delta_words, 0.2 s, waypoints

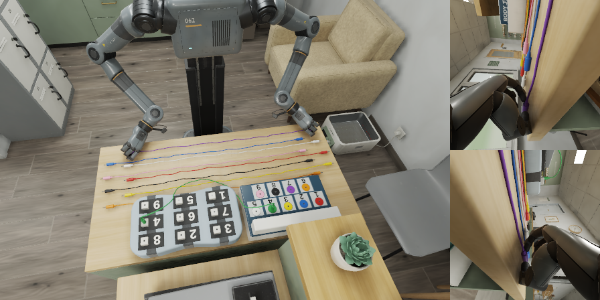R -419 939 582, -76 63 -19, 5 -23 -97, 9, tips 16 29 107, 26 64 108, 6 44 75, -13 40 67. L 457 939 737, 77 64 6, -26 23 94, 9, tips 16 -29 107, 26 -65 109, 6 -44 75, -13 -40 67. Base. Camera 945, 2 84 54, 100 -3 0

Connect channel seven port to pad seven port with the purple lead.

R left 1 down 1 tipaway 0 close 6t502504501i500496501m500500499r500500500 L right 1 down 1 tipaway 0 close 6t501496501i499505500m500500500r500500499 B500500500
